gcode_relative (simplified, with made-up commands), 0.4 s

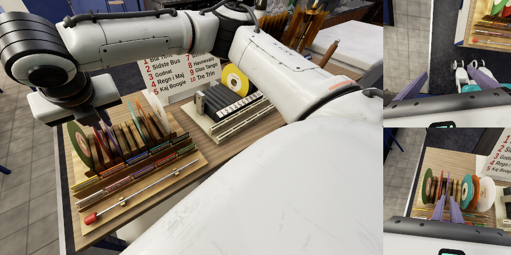R 501 -55 997, 46 -8 -88, -16 -99 0, 16. L 270 280 1062, 0 0 -100, 12 -99 0, 128. Base. Head -41 49. Camera 129 -51 1303, 50 -43 -75, -65 -76 0

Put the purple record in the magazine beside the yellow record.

T1 G91 G1 X6.0 Y1.8 Z-10.7
